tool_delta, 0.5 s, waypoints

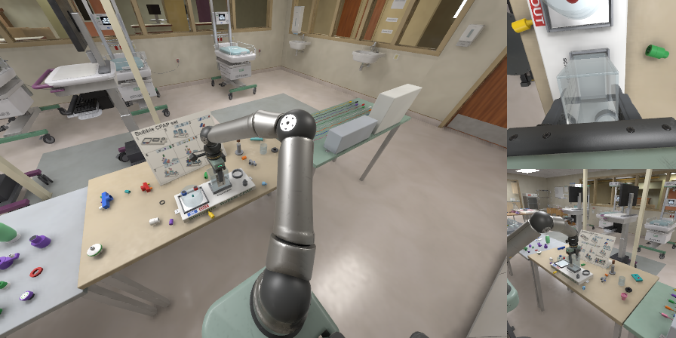R -171 592 569, 0 100 0, -53 0 85, 55. Base. Camera 704, 0 69 72, 100 0 0

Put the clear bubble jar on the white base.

R500500510500500500495 B500500500
